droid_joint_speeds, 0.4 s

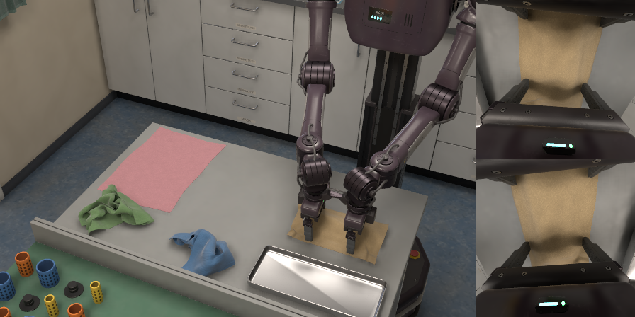R joints 24 -9 -12 57 -16 -92 -61, 505 -62 865, -18 0 -98, 98 3 -18, 106. L joints 24 -9 -13 57 -15 -92 -57, 505 55 864, -18 0 -98, -98 -3 18, 106. Torso joints 900. Base. Camera 1717 273 2069, -71 -33 -62, -42 91 -1

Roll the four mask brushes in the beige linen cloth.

[0.01, 0.00, 0.00, -0.01, 0.00, 0.00, 0.00, 0.03, 0.02, 0.00, 0.00, -0.03, 0.00, 0.01, 0.00, 0.03, 0.000, 0.000, 0.000, 0.000]
